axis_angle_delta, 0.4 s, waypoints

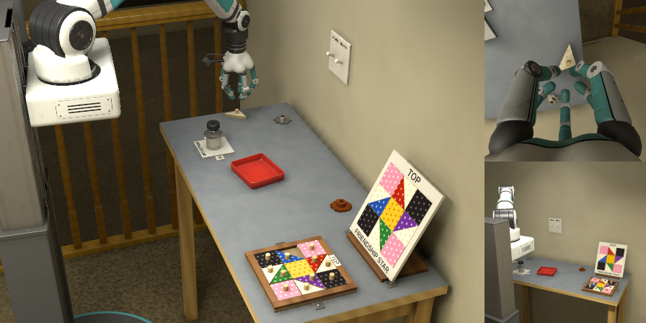R 567 427 90, 3 2 -100, 88 47 4, 35, tips 0 -26 147, 24 -8 146, 15 20 147, -15 20 147, -25 -8 146. Base. Camera 112 -1512 1060, 20 83 -53, 97 -24 0

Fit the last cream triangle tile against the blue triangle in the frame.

position: -0.3 1.3 -3.0; rotation: -0.36 0.50 -0.79 3.2; gripper: 3.5; thumb: 0.0 0.0 0.0; index: 0.0 0.0 0.0; middle: 0.0 0.0 0.0; ring: 0.0 0.1 -0.1; little: 0.0 0.0 0.0
base: 0.0 0.0 0.0
